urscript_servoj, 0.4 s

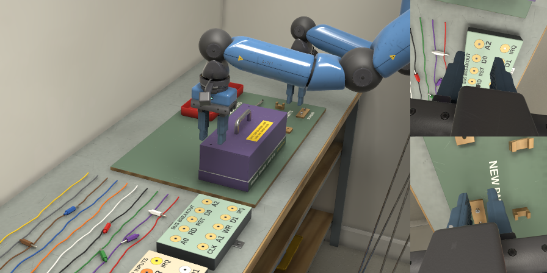R joints 34 -9 110 4 -102 -93, 337 -369 84, 4 6 -100, 87 -50 0, 24. L joints -13 39 64 0 -102 -107, 640 86 193, 0 0 -100, -87 50 0, 36. Torso joints 819. Base. Camera 788 1435 873, -9 -89 -45, -100 8 2
servoj([0.5944, -0.1522, 1.9257, 0.0766, -1.7776, -1.6305]) # right
rq_move(189) # right
servoj([-0.2269, 0.6789, 1.1101, 0.0014, -1.7868, -1.8638]) # left
rq_move(157) # left
set_torso([0.819])
set_base([0.000, 0.000, 0.0000])

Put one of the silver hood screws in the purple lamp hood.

servoj([0.8006, -0.1569, 1.8446, 0.0047, -1.6889, -1.8517]) # right
set_base([0.000, 0.000, -0.0001])
